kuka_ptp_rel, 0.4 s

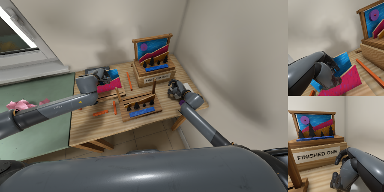R joints -11 37 -24 107 -1 -21 81, 548 -210 47, 40 57 -72, 91 -37 20, 11, tips 18 27 108, 26 65 109, 6 44 75, -13 41 66. L joints 31 69 -61 119 5 -53 102, 584 190 129, 28 -20 -94, -95 -23 -23, 18, tips 16 -30 123, 25 -64 125, 6 -64 125, -13 -40 66. Torso joints 637. Base. Head -4 57. Camera 120 -5 638, 54 -4 -84, -8 -100 0

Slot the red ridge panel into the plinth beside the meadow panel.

L: PTP_REL {A1 -1.45, A2 -2.17, A3 -0.49, A4 -2.53, A5 -2.82, A6 0.69, A7 0.93}
